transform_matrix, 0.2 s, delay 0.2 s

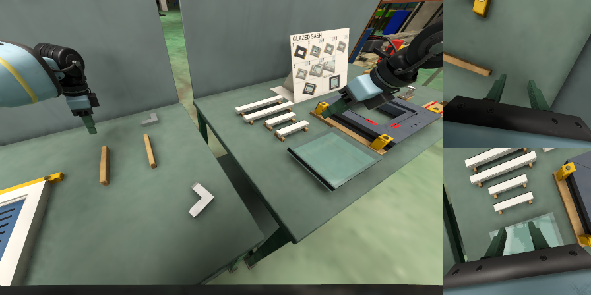R 580 -327 163, 40 15 -91, 35 -93 1, 46. L 626 463 71, -13 17 -98, 80 60 0, 46. Base. Head 0 47. Camera 212 0 404, 68 0 -73, 0 -100 0
right matrix: 0.846 0.355 0.398 0.580 0.324 -0.935 0.145 -0.327 0.424 0.006 -0.906 0.163; gripper: 0.046
left matrix: -0.582 0.803 -0.128 0.626 0.786 0.596 0.166 0.463 0.210 -0.004 -0.978 0.071; gripper: 0.046
base: 0.000 0.000 0.000
head: -0.001 0.820

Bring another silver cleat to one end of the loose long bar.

left matrix: -0.572 0.816 -0.082 0.640 0.810 0.578 0.104 0.445 0.132 -0.007 -0.991 0.071
